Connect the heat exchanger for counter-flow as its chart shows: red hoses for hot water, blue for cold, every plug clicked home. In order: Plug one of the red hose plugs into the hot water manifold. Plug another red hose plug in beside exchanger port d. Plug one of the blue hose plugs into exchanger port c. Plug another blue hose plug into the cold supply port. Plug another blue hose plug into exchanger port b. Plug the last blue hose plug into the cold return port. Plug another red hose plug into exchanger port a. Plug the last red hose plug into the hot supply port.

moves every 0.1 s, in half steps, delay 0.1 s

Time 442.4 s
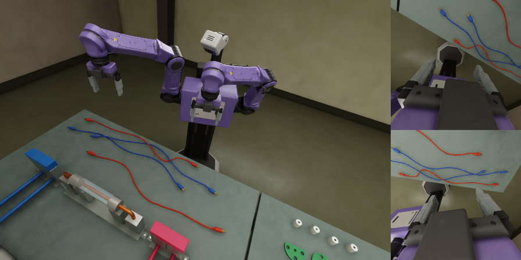C544 R419618417500600500401500510094e484590461 L524628394500600500401500510094e592595439

hold
R500496500 L500496500
R500488500e500488500 L500488500e500488500
R500476500e500476500 L500476500e500476500
R500460500e502460501 L500460500e500460500
R502446501e500450500 L502446501e500450500
R502434501e496442502 L502434501e496444502
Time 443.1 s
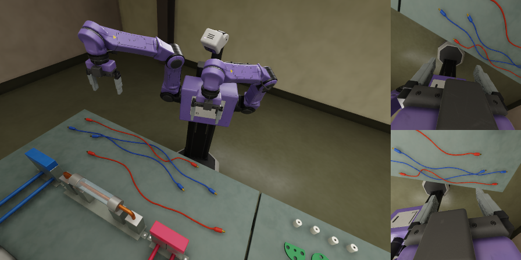C544 R419614417500600500401500510094e484586461 L524624394500600500401500510094e592590439

R502432501e494440501 L500432500e496442502
R500434500e496440502 L500434500e496442502
R500438500e497442501 L500438500e497442501
R500440500e498442499 L500440500e500442500
R500444500e501442498 L500444500e500442500
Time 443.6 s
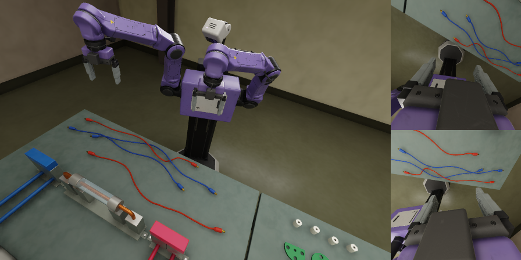C544 R419601417500600500401500510094e484574461 L524611394500600500401500510094e591579439

R500444500e501442498 L500444500e500442500
R500442500e500442500 L500442500e500442500
R500440500e500442500 L500440500e500442500
R500440500e499442502 L500440500e500442500
R500442500e500442500 L500442500e500442500
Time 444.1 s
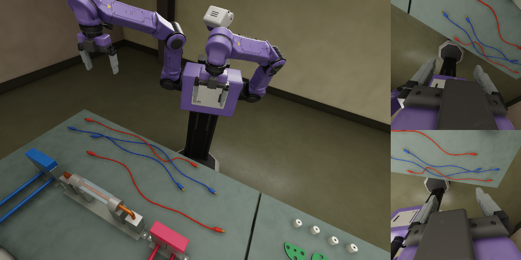C544 R419588417500600500401500510094e483563461 L524599394500600500401500510094e591568439

R500444500e502442501 L502444501e502442501
R500444500e502442501 L500444500e502442501
R500442500e500442500 L500442500e502442501
R500444500e503442499 L500444500e501442498
R500444500e503442499 L500444500e503442499
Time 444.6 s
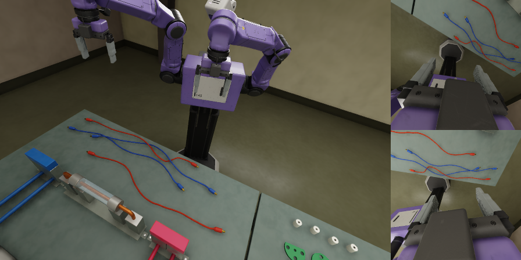C544 R419577417500600500401500510094e483552461 L524588394500600500401500510094e591557439

R500452500e506442499 L500452500e506442499
R502460501e508450498 L500460500e507448497
hold
hold
R500494500
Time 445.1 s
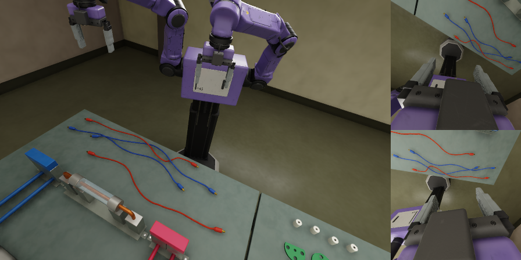C544 R419571417500600500401500510094e485543461 L524581394500600500401500510094e592548439

hold
L500498500
hold
hold
hold
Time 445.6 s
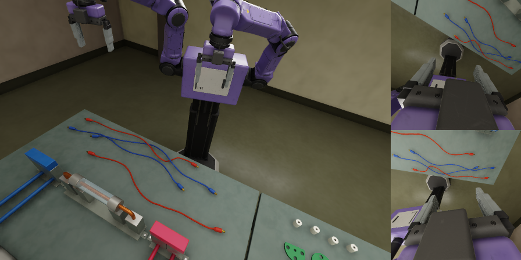C544 R419570417500600500401500510094e484543461 L524581394500600500401500510094e592548439

hold
L499498502502502504500
R500500500 L496498507506504509500
L493498512511508516500e520498498
L490496515513510525500e529498499
L488492519517514532500e539498499
L485486524521516542500e549500498
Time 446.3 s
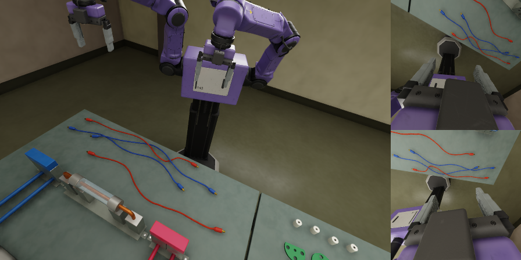C544 R419570417500600500401500510094e484543461 L523580396491599505401491514094e596548438

L481480526523518550500e557502496
L478470527524520560500e567504495
L477456526522520571500e576508496
L477440521519518578500e585512497
L481426514515514588500e591518498
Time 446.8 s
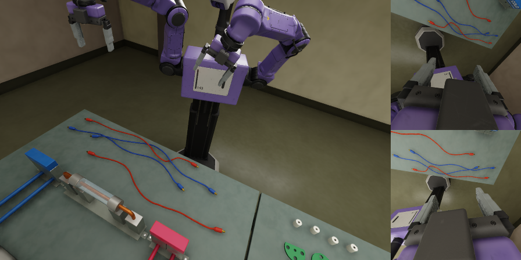C544 R419570417500600500401500510094e484543461 L519574401454585524417449522094e608549438

L488410504513508596500e599522501
L501396491510500601500e604530504
L514382474505490605500e609538507
L536376454501478607500e611546511
L556376434497466605500e614554515
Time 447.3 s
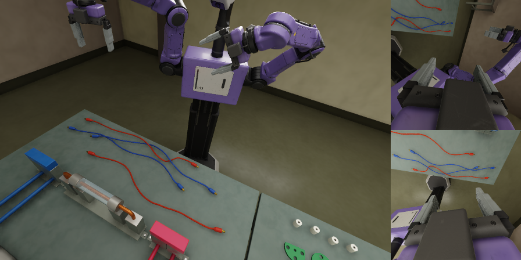C544 R419570417500600500401500510094e484543461 L519555399412537528467408518094e628554438

L582386412497452602500e615564521
L608404393498438593500e614572525
L632432378502426582500e613584531
L651468370508416566500e608592535
L662512368517412548500e600600540
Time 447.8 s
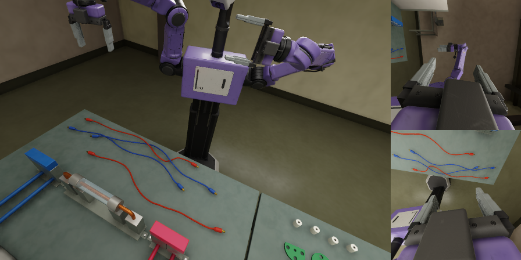C544 R419570417500600500401500510094e484543461 L535537382402482495517403517094e650568443

L663560374525410528500e590602545
L656608384535414508500e577602546
L641650400544420490500e564598545
L626684414552430474500e550586541
L612706429561438460500e535566534
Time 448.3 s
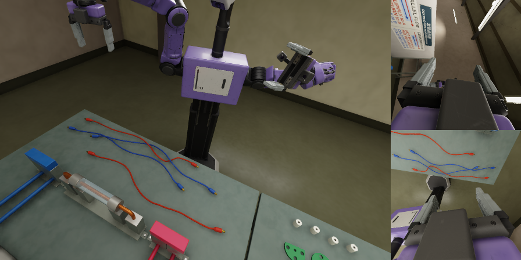C544 R419570417500600500401500510094e484543461 L566552359424476439522403511094e665587452

L605720443567446450500e521548523
L603722456570450445500
L612716469572452442500
L624704484571450441500
L637688501572450442500
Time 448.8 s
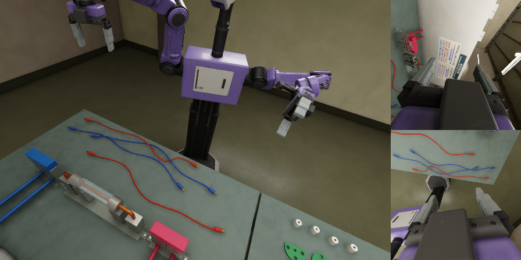C544 R419570417500600500401500510094e484543461 L587593349452529417492405471094e668595455

L645670518570448445500
L647650536569448447500
L647630553567450450500
L640610567564450455500
L631592578561452460500e494482498
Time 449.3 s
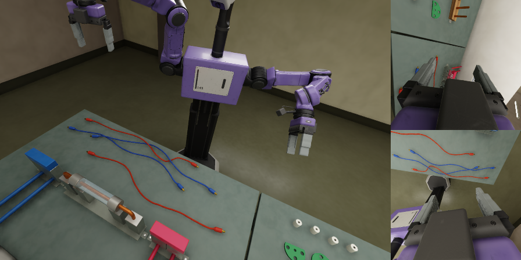C544 R419570417500600500401500510094e484543461 L616627355500577436480438424094e668593456

L618574587559452464500e496482500
L606558591555454469500e495486497
L593544589550456473500e496484500
L579534588546458477500e496484500
L568526583542462479500e496484500
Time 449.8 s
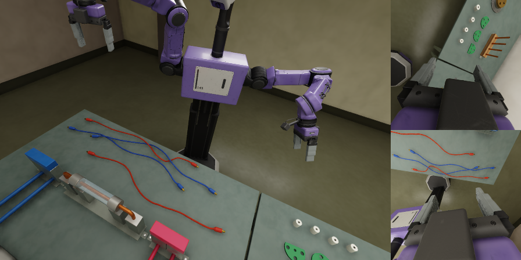C544 R419570417500600500401500510094e484543461 L634639370528591469494469405094e667591456

L557518579538464481500e496484500
L545512571533468485500e496486500
L537506561529470488500e496486500
L529502551523474491500e496488500
L523500543519478493500e496490500
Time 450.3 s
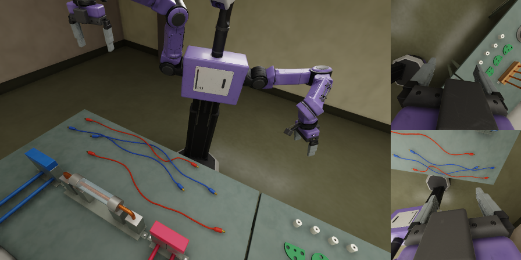C544 R419570417500600500401500510094e484543461 L644643385541591498513492401094e667589456

L515500533515484495500e497490501
L509500523512490496500e498494499
L505500515507494497500
hold
hold
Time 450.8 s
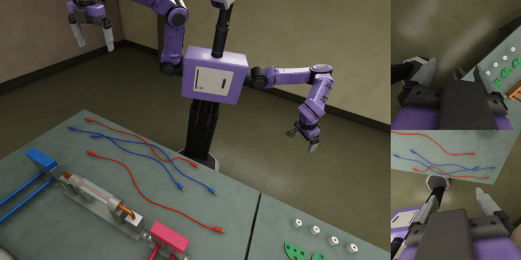C544 R419570417500600500401500510094e484543461 L646643390543590510522500402094e667589456

hold
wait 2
R506506494499498497500
R514514485502492494500
R528526470501486487500
R545540455503480481500
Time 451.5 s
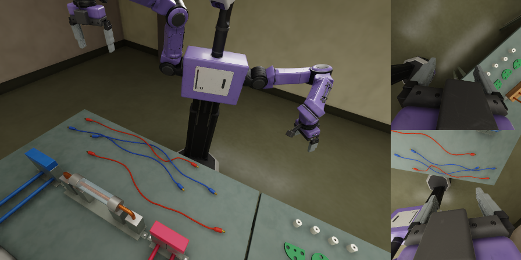C544 R421572414504600501400504506094e484544461 L646643391543590510522500403094e667589456

R562554442503472473500
R583564432504466467500e486504489
R603572428505458458500e480504487
R623578429507452452500e476504485
R639586437509442449500e475508480
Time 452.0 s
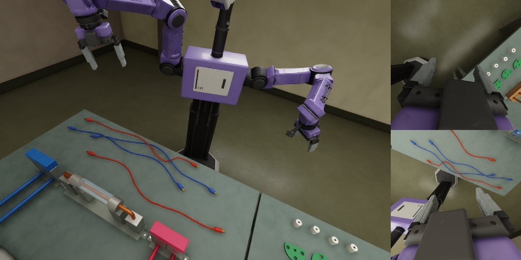C544 R436584403524597507404525485094e482544458 L646643390543590510522500403094e667589456

R647594451511432445500
R646604472515416443500
R630616500516398441500
R604632530516374441500
R571638557510354440500e431528459
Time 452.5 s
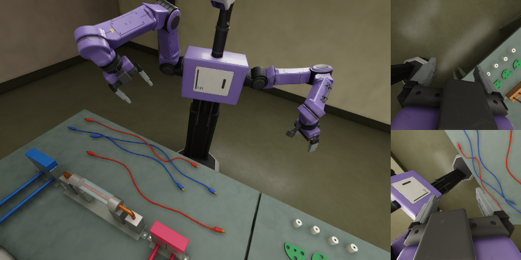C544 R462605398545581537442558443094e474547452 L646643390543590510522500403094e667589456

R537638573505338437500e427534458
R510628575500330429500
R489618566497326422500e424544464
R478606550497326415500e423548468
R475596529497326411500e423550472
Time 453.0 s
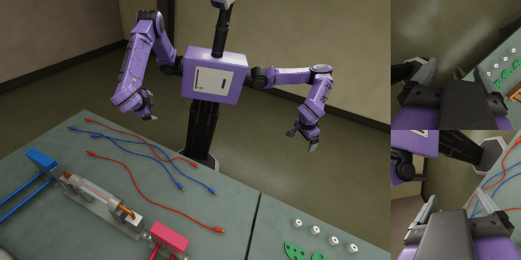C544 R465632412508565576560558444094e460555444 L646643390543590510522500403094e667589456

R476584508498326409500e424552478
R480574487499328412500e425552483
R487562468499332416500e429550488
R494550449498340425500e433550493
R501538434497348434500e436550497
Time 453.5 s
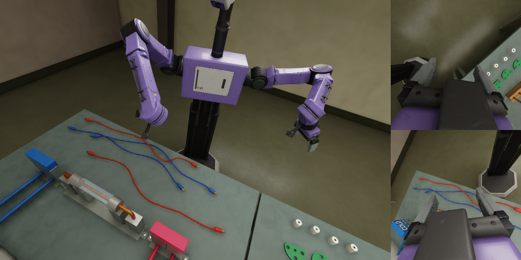C544 R462644409469572562594512533094e446565441 L646643390543590510522500403094e667589456

R507526426496356443500e440548502
R511514422494368454500e445544505
R513502423490380463500e450540508
R514490426488392474500e456536510
R512482432487406483500e460532510
